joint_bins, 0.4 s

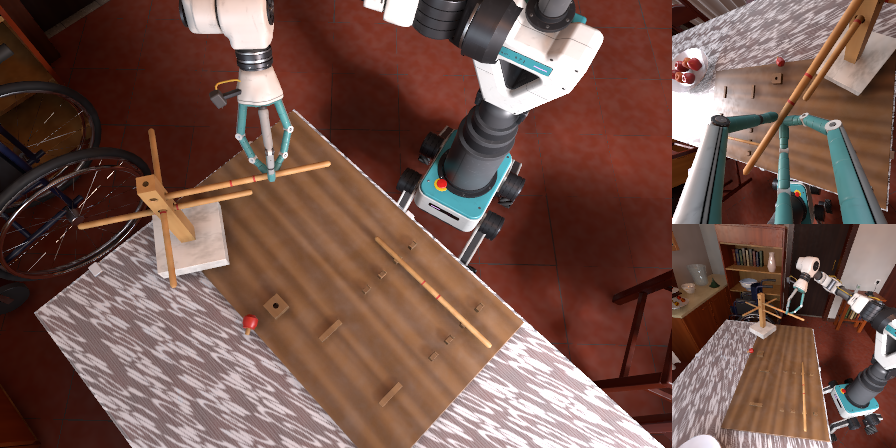R joints 118 80 -78 105 -76 83 -17, 572 -311 254, 43 32 -84, -57 -62 -53, 5, tips 0 -17 199, 3 3 198, -5 3 198. Torso joints 186. Base. Camera 875 24 1083, -31 -19 -93, -53 85 0

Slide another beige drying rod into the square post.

132 118 114 84 130 127 93 8 128 128 128 128 128 128 128 128 128 128 128 128 128
